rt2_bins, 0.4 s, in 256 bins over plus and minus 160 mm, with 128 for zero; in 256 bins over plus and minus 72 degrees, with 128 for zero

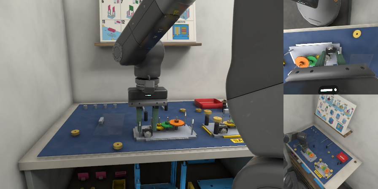R 320 256 843, 0 0 -100, -37 93 0, 35. Base. Camera -165 143 1074, 94 25 -25, 26 -97 0

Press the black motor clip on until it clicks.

0 128 128 137 128 128 128 255 128 128 128
